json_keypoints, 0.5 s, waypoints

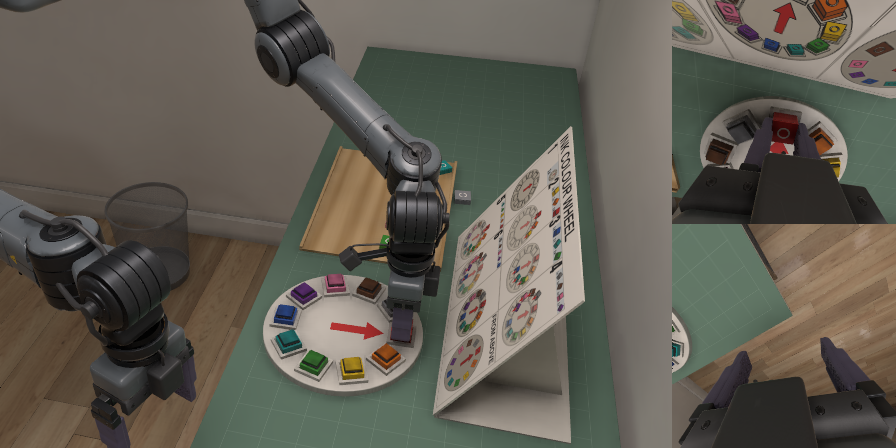R 349 -258 957, 0 0 -100, 0 -100 0, 94. L 472 141 841, 0 0 -100, 37 -93 0, 31. Base. Camera 790 -589 1641, -41 68 -61, 85 53 2
{"right": {"points": [349.1, -258.3, 1077.0, 349.2, -201.2, 957.0, 349.2, -315.2, 957.0]}, "left": {"points": [472.1, 141.0, 961.1, 481.2, 117.0, 841.1, 462.3, 164.6, 841.1]}, "base": [0.0, 0.0, 0.000]}

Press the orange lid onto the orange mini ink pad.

{"right": {"points": [348.9, -258.5, 1077.0, 348.9, -201.5, 957.0, 348.9, -315.5, 957.0]}, "left": {"points": [471.4, 140.6, 959.4, 483.3, 109.5, 839.5, 458.9, 171.0, 839.4]}, "base": [0.1, -0.1, 0.000]}
